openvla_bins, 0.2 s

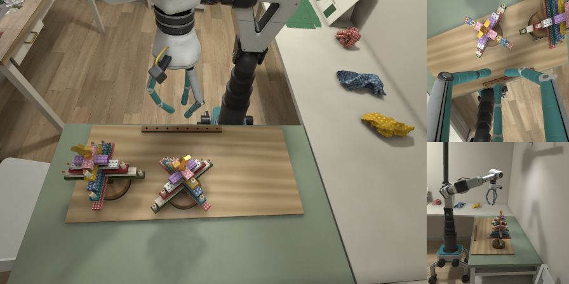R -78 -81 509, -9 51 85, -70 -65 31, 30, tips 0 -22 199, 18 11 199, -18 11 199. Base. Camera 740, 9 -51 -85

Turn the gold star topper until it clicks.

done
